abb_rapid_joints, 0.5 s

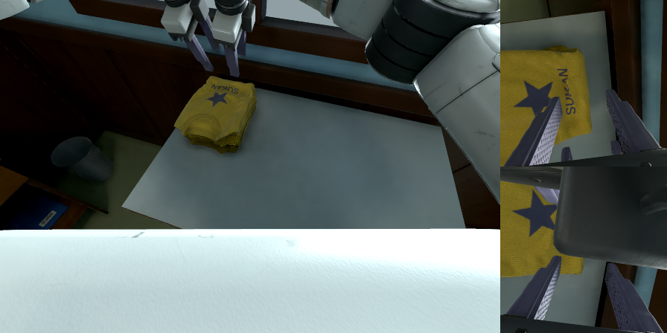R joints 96 -8 -89 42 76 -81 -23, 657 33 955, 38 -2 -93, 89 -28 37, 58. L joints 101 19 -101 56 101 -68 -72, 682 110 955, 32 -20 -92, 88 -29 37, 58. Torso joints 310. Base. Head 0 60. Camera 137 0 1262, 50 0 -87, 0 -100 0
T_ROB_R: MoveAbsJ [96.4,-7.7,-89.0,42.3,76.5,-81.3,-22.6], vmax, fine, tool0;
T_ROB_R: g_MoveTo 58.3;
T_ROB_L: MoveAbsJ [101.2,18.9,-100.8,56.1,101.0,-67.7,-72.5], vmax, fine, tool0;
T_ROB_L: g_MoveTo 58.1;
Set_torso [310.3];
Set_base [0.0,0.0,0.0];
Set_head [-0.1,60.1];

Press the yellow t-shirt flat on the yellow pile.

T_ROB_R: MoveAbsJ [95.8,-5.9,-92.2,45.0,77.6,-78.7,-21.0], vmax, fine, tool0;
T_ROB_R: g_MoveTo 30.3;
T_ROB_L: MoveAbsJ [99.6,18.9,-100.8,55.4,100.8,-66.2,-73.2], vmax, fine, tool0;
T_ROB_L: g_MoveTo 30.1;
Set_base [0.0,-0.1,0.0];
